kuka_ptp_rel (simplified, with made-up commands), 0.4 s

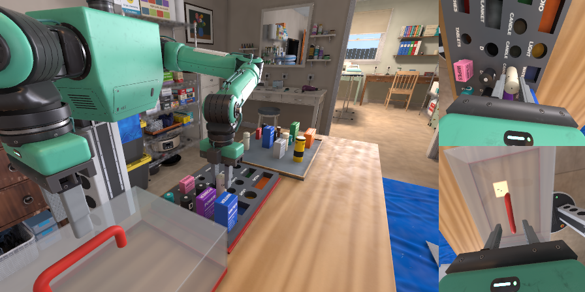R joints 86 97 -87 131 -90 89 -42, 364 -461 409, 0 1 -100, -97 25 0, 46. L joints 82 1 -100 92 81 -80 -12, 473 -127 282, 0 0 -100, 97 -26 0, 29. Torso joints 662. Camera 627 -613 608, -29 88 -39, 95 31 -1

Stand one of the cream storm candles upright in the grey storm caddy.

L: PTP_REL {A1 -0.61, A2 -0.23, A3 -0.94, A4 -0.61, A5 -0.58, A6 0.96, A7 -0.11}
L: GRIP(25.5)
